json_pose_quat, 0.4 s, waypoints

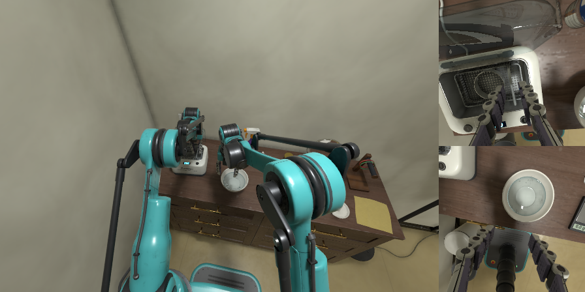R 533 74 221, 0 0 -100, 0 -100 0, 60. L 695 272 143, 0 0 -100, 14 -99 0, 24. Camera 53 17 968, 64 13 -76, 19 -98 0
{"right": {"position": [0.533, 0.074, 0.221], "rotation": [0.000, 1.000, 0.000, 0.001], "gripper": 0.060}, "left": {"position": [0.695, 0.272, 0.143], "rotation": [0.001, -0.997, -0.071, -0.001], "gripper": 0.024}}

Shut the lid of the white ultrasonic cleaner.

{"right": {"position": [0.533, 0.074, 0.220], "rotation": [0.001, 1.000, 0.000, 0.000]}, "left": {"position": [0.705, 0.274, 0.193], "rotation": [-0.011, -0.975, -0.223, -0.014]}}
